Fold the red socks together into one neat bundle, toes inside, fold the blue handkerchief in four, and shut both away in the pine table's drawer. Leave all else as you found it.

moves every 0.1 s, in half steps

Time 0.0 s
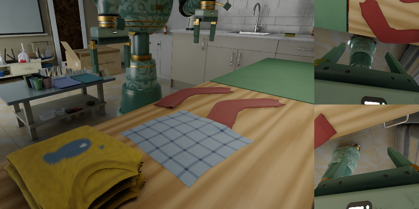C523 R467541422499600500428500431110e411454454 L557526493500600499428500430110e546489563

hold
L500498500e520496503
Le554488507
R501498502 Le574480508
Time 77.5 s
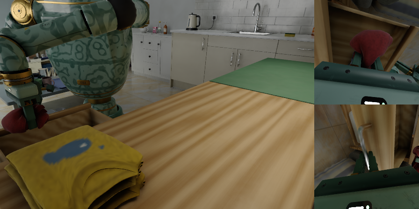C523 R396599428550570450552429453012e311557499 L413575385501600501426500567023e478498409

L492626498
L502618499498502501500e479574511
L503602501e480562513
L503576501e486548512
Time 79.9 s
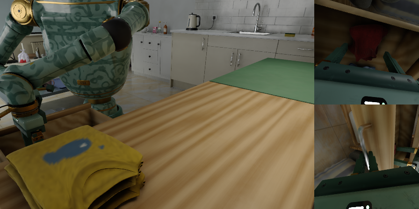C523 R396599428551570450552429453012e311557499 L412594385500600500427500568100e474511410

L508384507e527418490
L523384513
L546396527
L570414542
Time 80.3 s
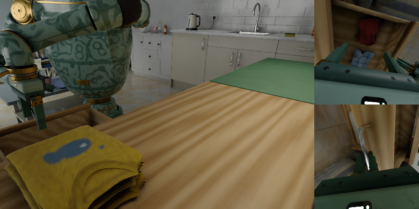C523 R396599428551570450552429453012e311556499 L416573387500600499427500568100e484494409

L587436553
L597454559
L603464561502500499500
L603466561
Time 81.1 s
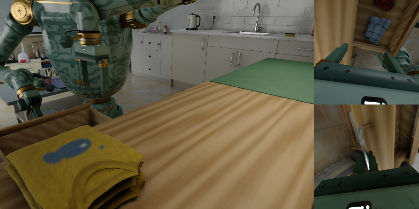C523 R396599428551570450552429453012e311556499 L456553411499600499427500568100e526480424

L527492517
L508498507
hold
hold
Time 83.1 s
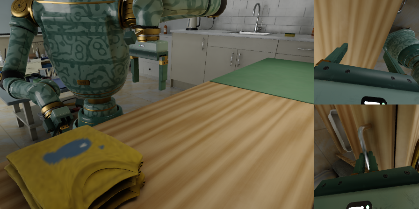C523 R440599387551570450551429452012e357564460 L497549402500600500427500568100e552489450

R510498493
R506498494
R505498497
R505498497
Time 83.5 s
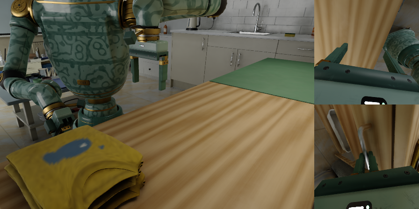C523 R441599386551570450552429452012e358563459 L497549402500600500427500568100e552489450

R505498497
R504498498
R504498498
R504498498
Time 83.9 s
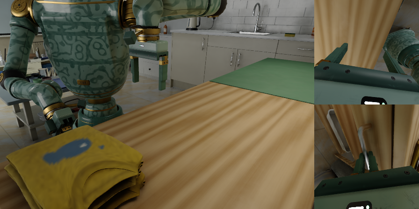C523 R442599385551570450552429452012e359563459 L497549402500600500427500568100e552489450

R504498498
hold
hold
R500500500500500500500
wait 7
R500500500500500500528
hold
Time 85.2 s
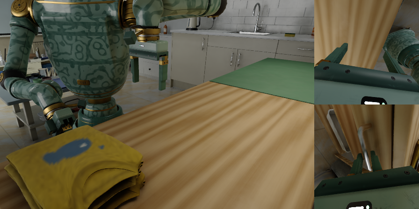C523 R442599385550570450552429452037e359563459 L497549402500600500427500568100e552489450

hold
hold
R496492505
R483472518
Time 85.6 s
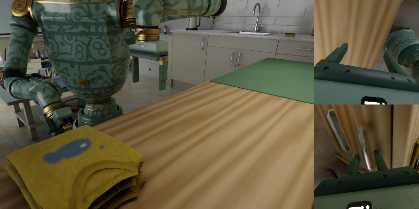C523 R442597386550570450552429452040e359563459 L497549402500600500427500568100e552489450

R471454534499500498500
R461442541
R457440543
R462448539
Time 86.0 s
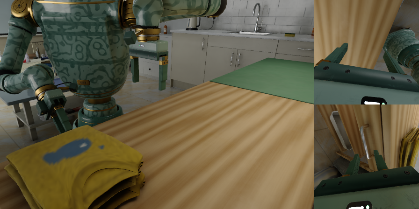C523 R433585395551570449551428453040e349564463 L497549402500600500427500568100e552489450

R471460531
R484478517
hold
hold
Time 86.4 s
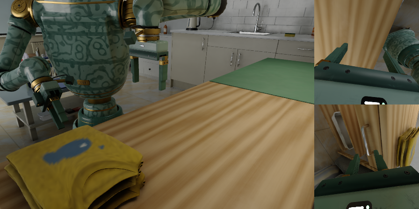C523 R430581398551570449551428453040e345563464 L497549402500600500427500568100e552489450

hold
hold
hold
hold
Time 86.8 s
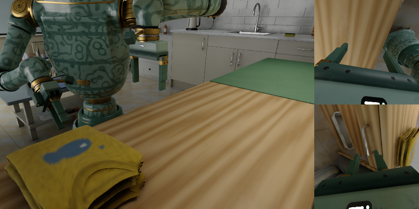C523 R430581398551570450551428453040e345563464 L497549402500600500427500568100e552489450

hold
hold
hold
hold
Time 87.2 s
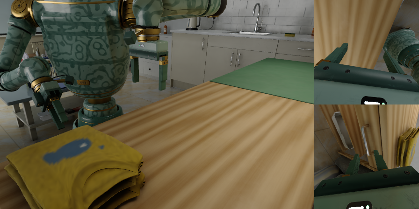C523 R430581398551570450551428453040e345563464 L497549402500600500427500568100e552489450

done
